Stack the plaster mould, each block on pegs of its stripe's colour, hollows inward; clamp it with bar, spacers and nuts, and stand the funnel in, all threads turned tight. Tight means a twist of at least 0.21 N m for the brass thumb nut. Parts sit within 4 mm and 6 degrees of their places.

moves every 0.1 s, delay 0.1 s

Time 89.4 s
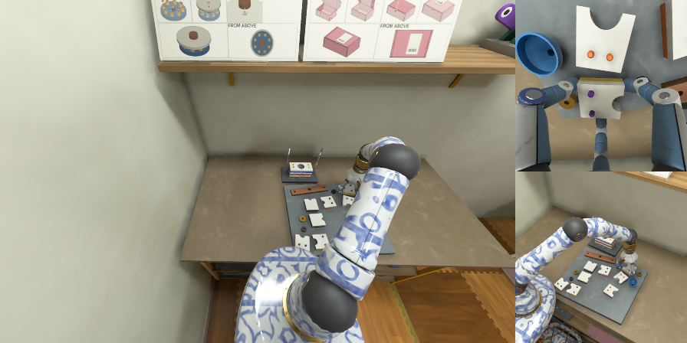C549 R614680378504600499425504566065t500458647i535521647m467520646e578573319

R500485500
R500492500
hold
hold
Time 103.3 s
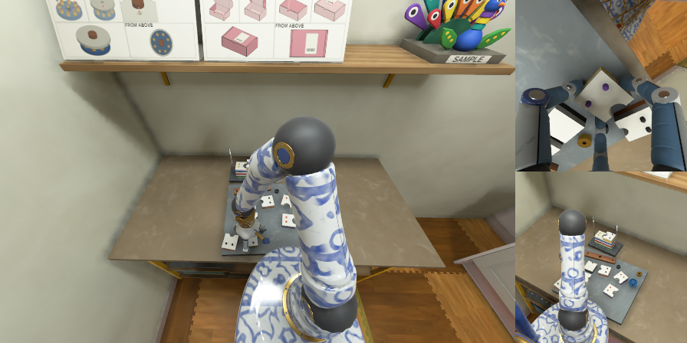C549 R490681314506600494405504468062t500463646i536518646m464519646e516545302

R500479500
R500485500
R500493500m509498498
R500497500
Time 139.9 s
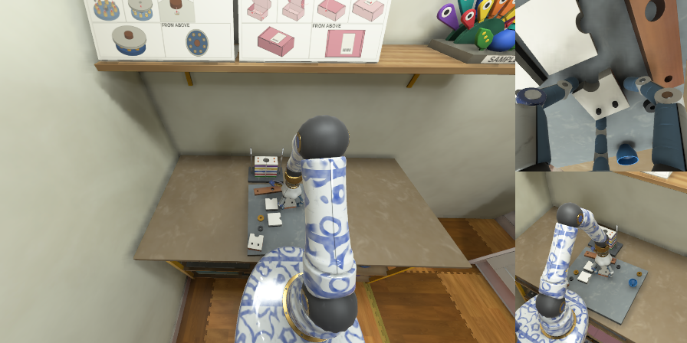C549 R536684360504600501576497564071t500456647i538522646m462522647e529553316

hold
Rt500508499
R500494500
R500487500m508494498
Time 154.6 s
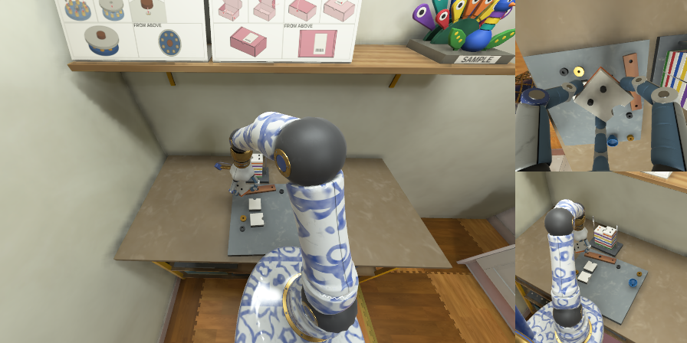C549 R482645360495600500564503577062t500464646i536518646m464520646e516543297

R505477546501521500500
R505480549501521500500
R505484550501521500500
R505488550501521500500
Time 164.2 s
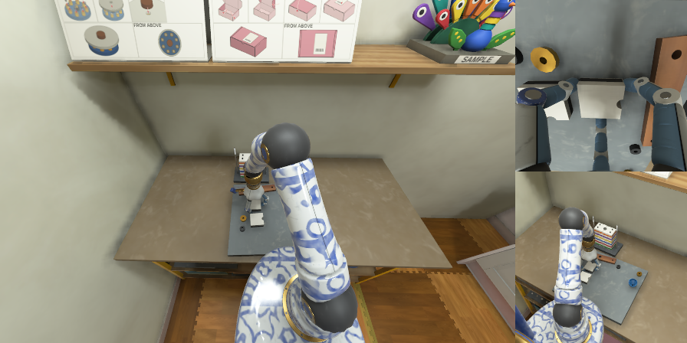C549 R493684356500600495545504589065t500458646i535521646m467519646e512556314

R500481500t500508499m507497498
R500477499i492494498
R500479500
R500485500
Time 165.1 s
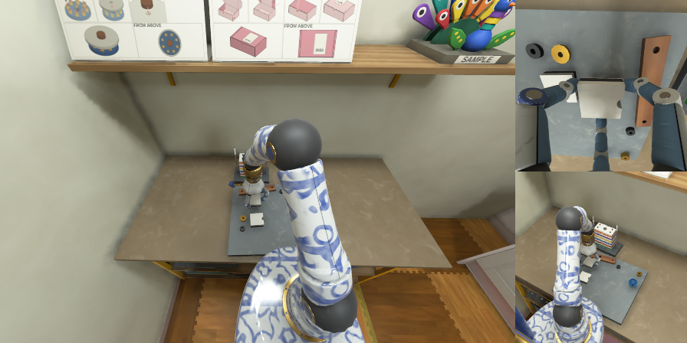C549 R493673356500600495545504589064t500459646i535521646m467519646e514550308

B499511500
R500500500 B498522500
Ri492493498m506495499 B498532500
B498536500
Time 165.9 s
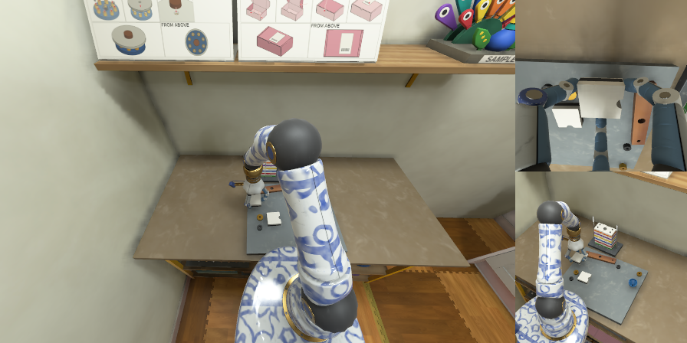C549 R494673356500600495545504589064t500459647i536521646m467519646e516550309

hold
hold
hold
Ri492492498m506496498
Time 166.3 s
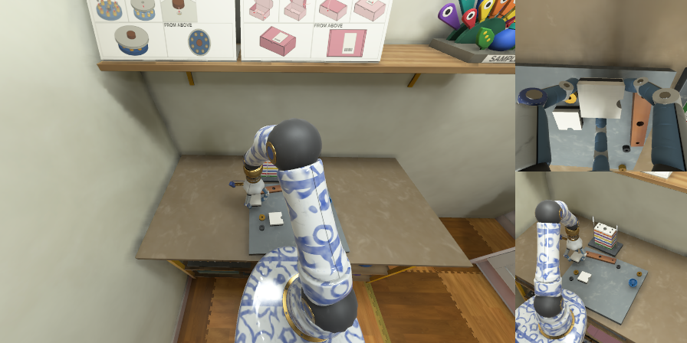C549 R494673356500600495545504589064t500459647i536521646m467519646e514550308

hold
hold
R502493505500495500500
R504485511500489500500
R507475518500483500500
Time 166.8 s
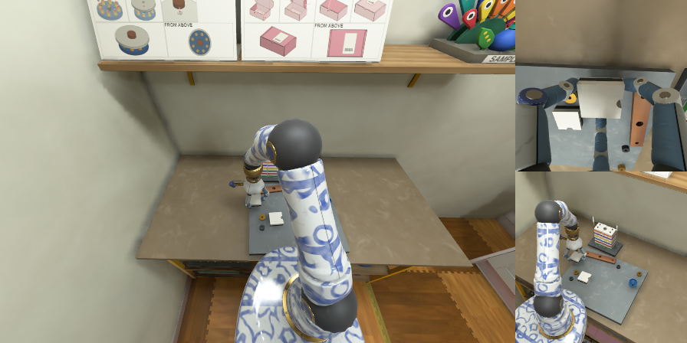C549 R494672357500600495543504590064t500458647i536520646m467519646e515550308

R508467523501478500500
R510463526501475500500
R510463527500473500500
R510464528500473500500
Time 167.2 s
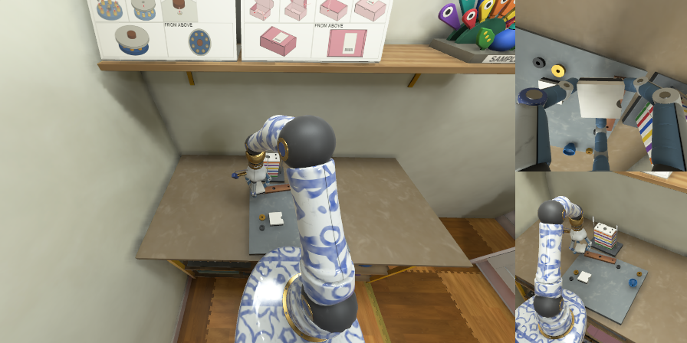C549 R497660366501600497514503599064t500458647i536520646m467519646e520548307

R510464528500474500500
R510465528500474500500
R511468529500474500500m505497499
R511473532500474500500
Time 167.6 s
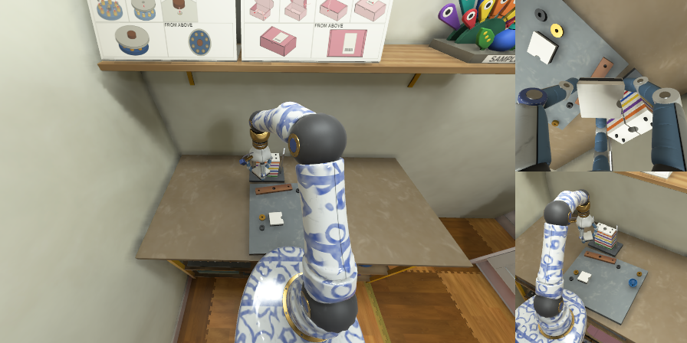C549 R502643380502600497470503595064t500458647i536520646m467519646e525550311

R512478534500474500500
R513484536501474499500
R514488538501473499500
R514493539500474500500
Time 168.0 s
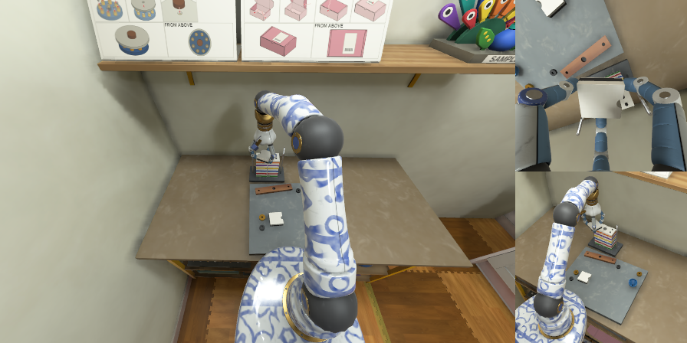C549 R506635393503600498440503580064t500458647i536520646m467519646e527555317

R513497538500477500500
R511499531501482499500
R507500520501488499500
R503499510501494500500m502498500
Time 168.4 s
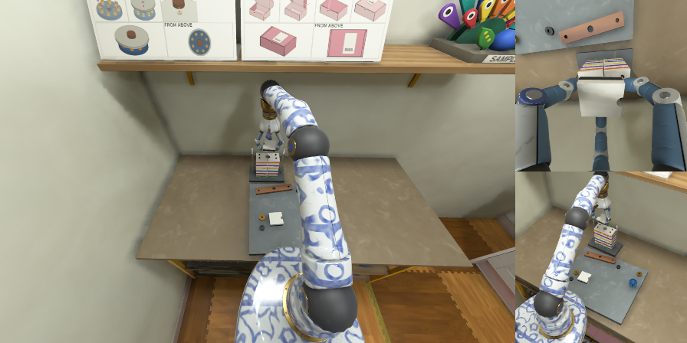C549 R512633408504600499417504556063t500459647i536520646m469518646e528569329

hold
hold
hold
hold
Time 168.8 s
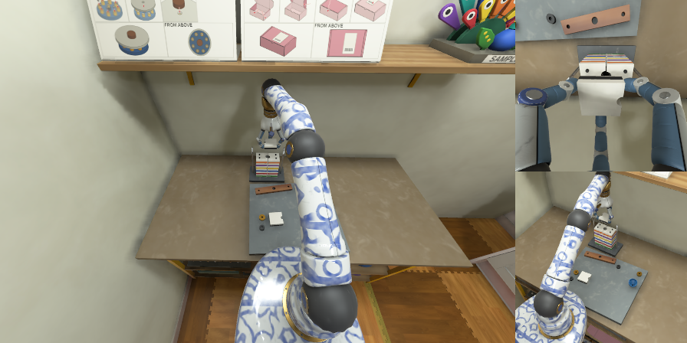C549 R512633411504600500414503551063t500459647i536521646m468518646e528573331

R502507499
R505516499500499500500
R508526499
R509532500
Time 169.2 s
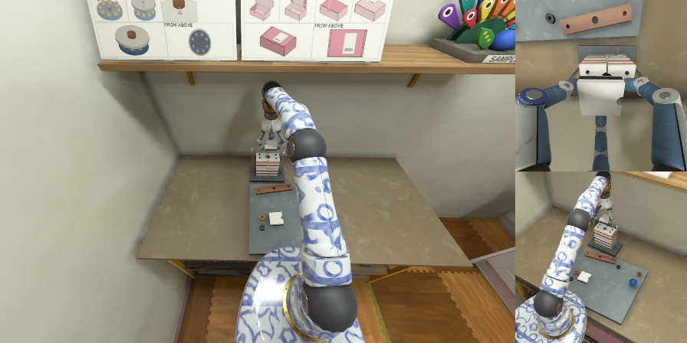C549 R513636411504600500414503551063t500459647i535521646m468518646e529572331

R508528500
R506519500
R503509499
hold
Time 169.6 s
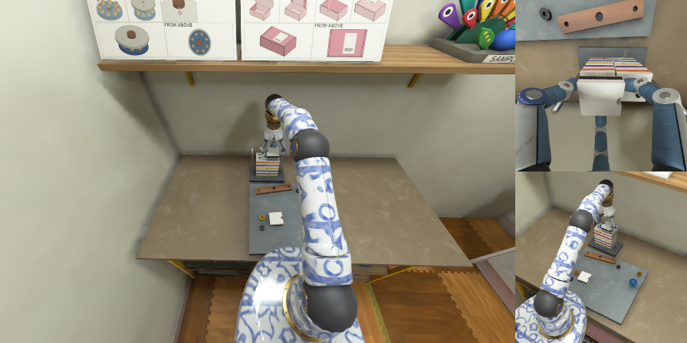C549 R516648410504600500414503550063t500459647i535521646m468518646e531573332

hold
hold
hold
R503502501501500500500
R505504502502500501500
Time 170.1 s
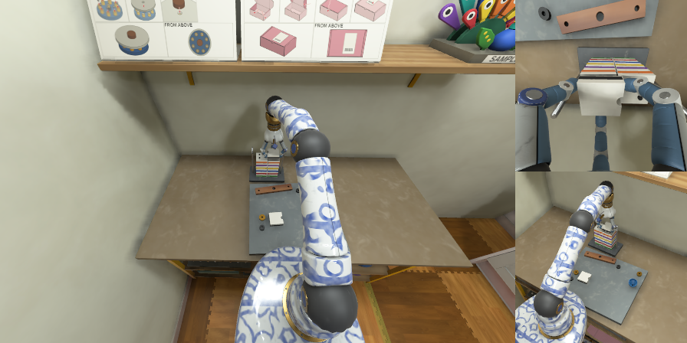C549 R517648410504600500414503550063t500459647i535521646m468518646e531573332

R504505502
R502505501
R500507500
R500507500
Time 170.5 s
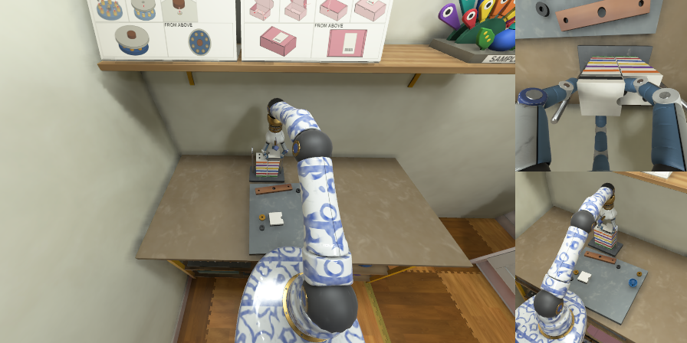C549 R518651411503600501414502550063t500459647i535521646m468518646e533573332

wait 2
Ri493491498m502499499
hold
Rt500505499i495494499m501499500
Rt500502500i498498500
Rt500499500i500501500m499500500
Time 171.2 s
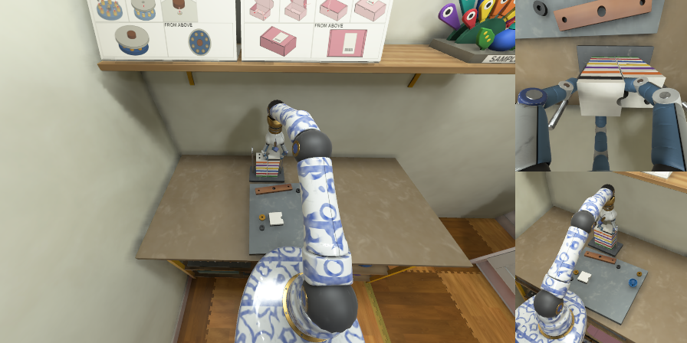C549 R518652411503600502414502550064t500458647i536521646m468518646e533573332

Rt500499500i501501500m499501500
Rt500498500i502501500m498501500
Rt500498500i502501500m497502500
Rt500496500i504501500m496502500
Rt500497500i503501500m495503500
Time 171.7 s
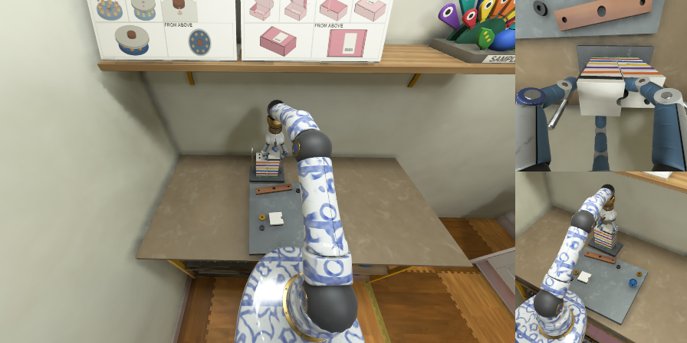C549 R518652411503600502414502550069t500455647i538522647m466519646e533573332

R500500500t500499500m495503500
Rm496503500
hold
hold
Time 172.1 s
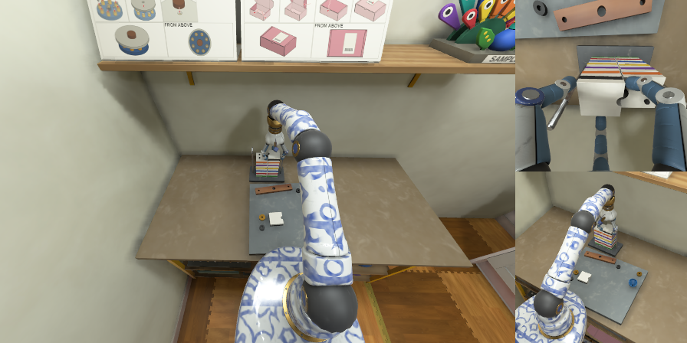C549 R518652411503600502414502550076t500454647i540523647m461522646e533573332

R500491499
R499481499
R494471499
R490465497t500497500i502501500m497502500
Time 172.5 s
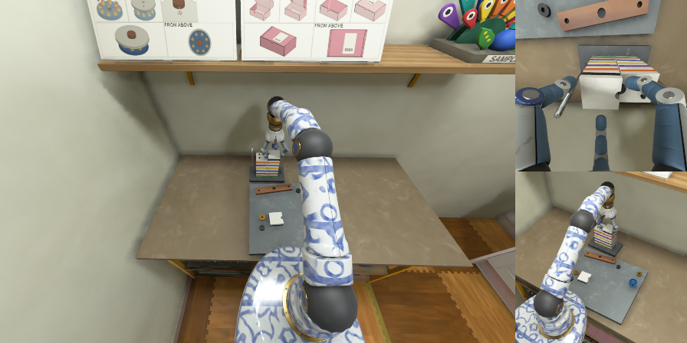C549 R518647411503600502414502550076t500454647i540523647m460523646e532572331

R487463486500501500500i503502500
R487467472501502501500
R491482459501502501500
R497496451500503502500
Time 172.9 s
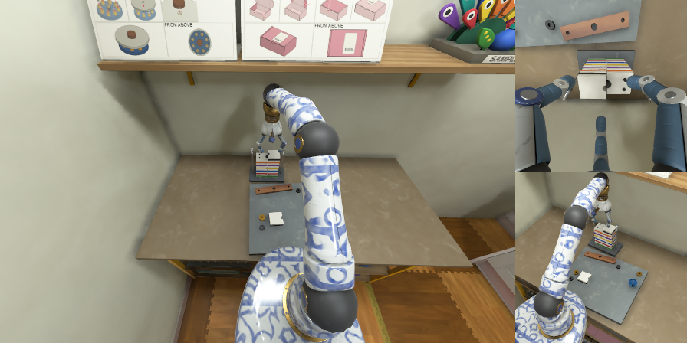C549 R513633403502600503415500552082t500451647i542525647m458524646e531563325

R499508449500503502500
R500515450500503502500
R500522452500503502500
R499527454499503502500
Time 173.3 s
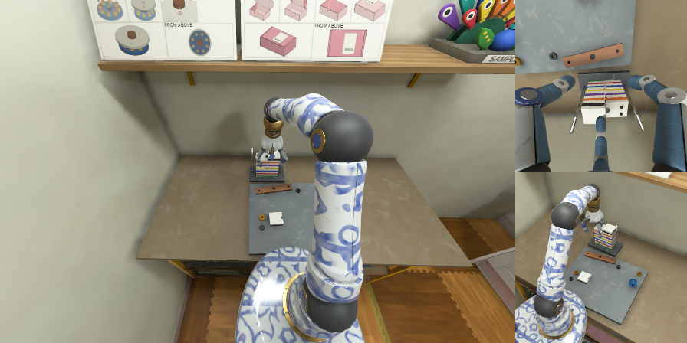C549 R512639379499600505417497556083t500451647i543525647m457525646e534544305

R499530456499503502500
R499532458500503502500
R500533459500503502500
R500533459500503501500
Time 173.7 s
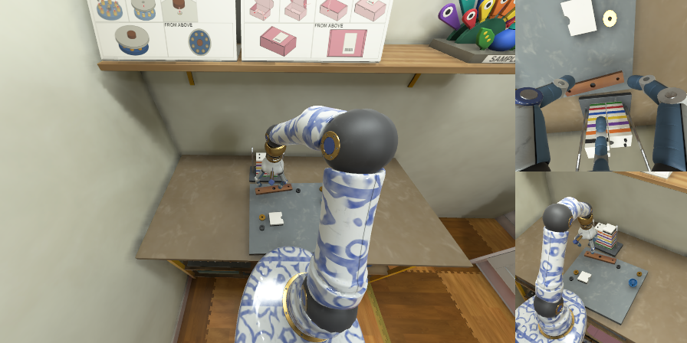C549 R512651363497600505420495559083t500451647i543525646m457525646e534541298

R499533459500503501500
R499532459500503502500
R499531461500503502500
R500528465500502502500
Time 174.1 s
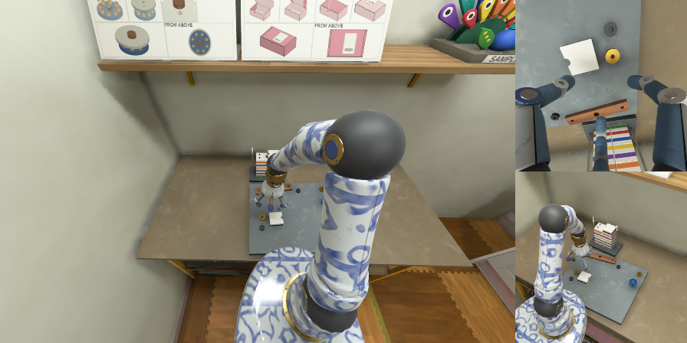C549 R512665346495600506423493563083t500451647i543525646m457525646e534539295

R500521473
R500514482499501501500
R500507492
hold
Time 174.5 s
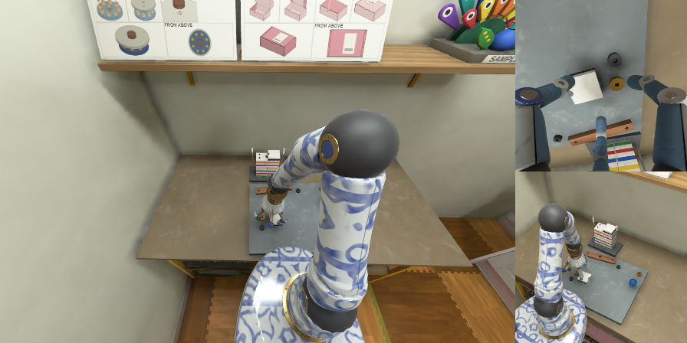C549 R511673336494600506424491564083t500451647i543525646m457525646e532539296

R500500500
hold
B500499500
B501493500
B502484500
B502480500
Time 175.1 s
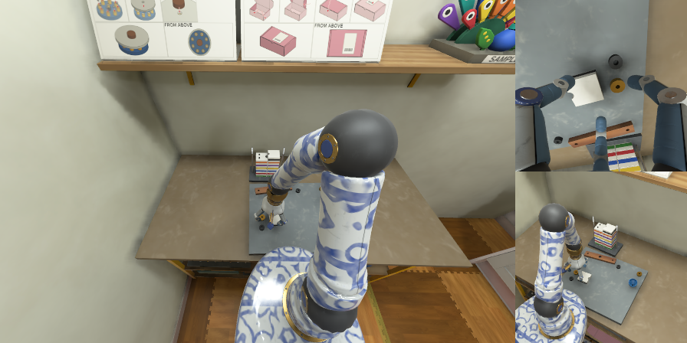C549 R512673336494600506424492564083t500451647i543525646m457525646e533539296

B501486500
hold
hold
hold
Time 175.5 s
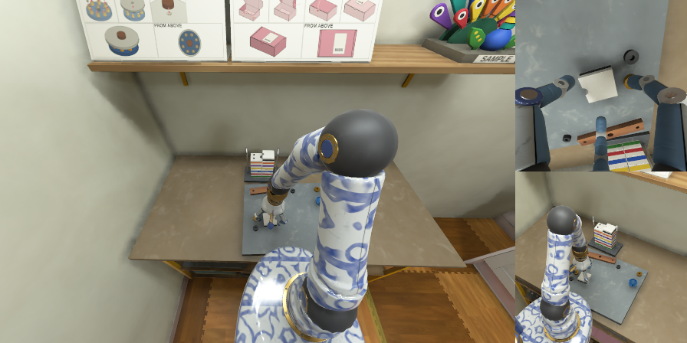C549 R511673336493600506424491564083t500451647i543525646m457525646e532539296

hold
hold
hold
R501508500
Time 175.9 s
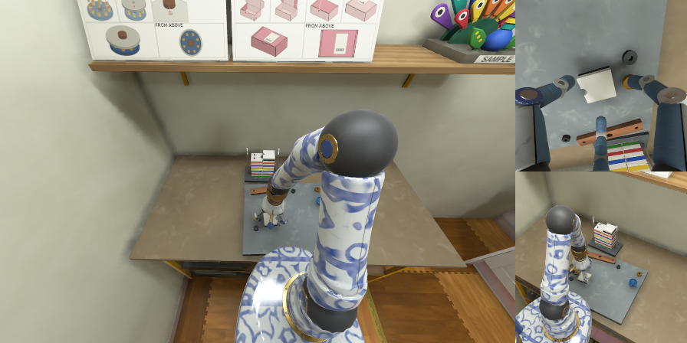C549 R511673336494600506424492564083t500451647i543525646m457525646e532539296

R501516500
R501520500
R500519500501501500500
R500517500
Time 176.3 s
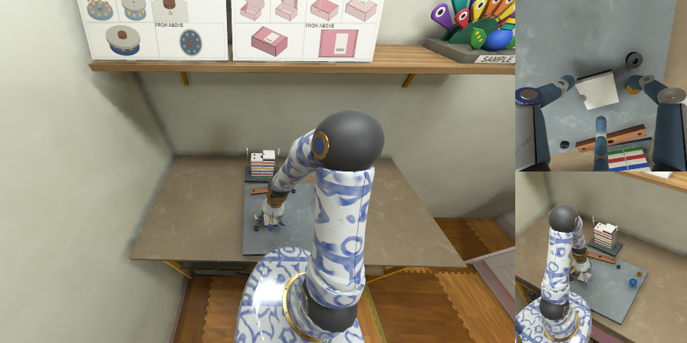C549 R512679336494600505424492564083t500451647i543525646m457525646e531542301

R500514500
R500508500
hold
R500501500500500500500
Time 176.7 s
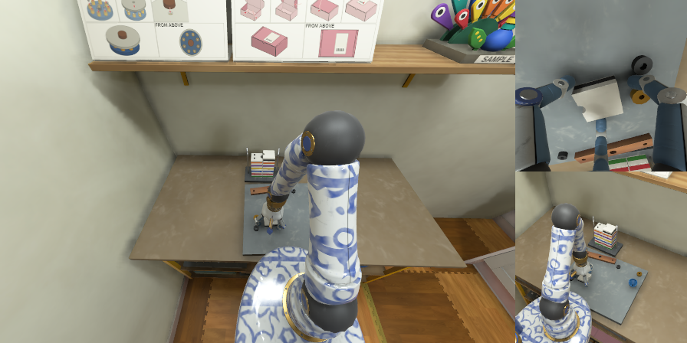C549 R512684336494600506425491565082t500451647i543525646m457525646e529545306

Rt500503500i498498500m503499500
Rt500508500i493496500m507496500
R500501500t500505500i497498500m503498500
Rt500505500i495497500m505497500
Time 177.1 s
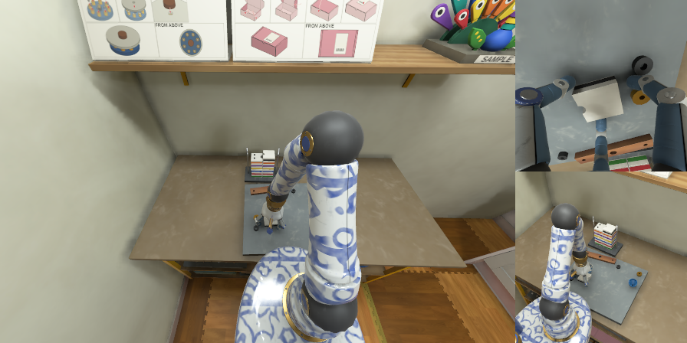C549 R512684336494600506425492565078t500452647i541523647m460524646e528546306

Rt500508499i492495499m508495499
Rt500509499
Rt500509499i492496499m508495499
Rt500510499i494497499m507494499
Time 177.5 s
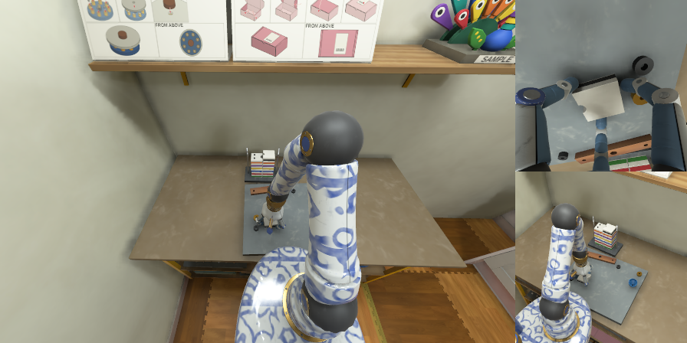C549 R512684336494600506425492565065t500456646i532518646m466521646e528546306

R500500500
R500495500
R500488500m507493498
R500480500m508492498
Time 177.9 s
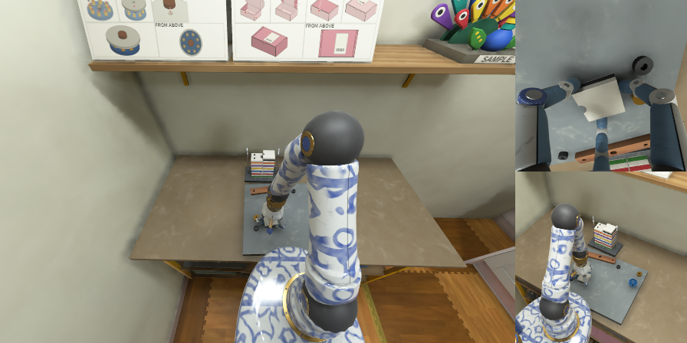C549 R512683335494600506425492565062t500459647i530517646m466522647e530544304

R500476500
R500480500
R500485500
R500492500
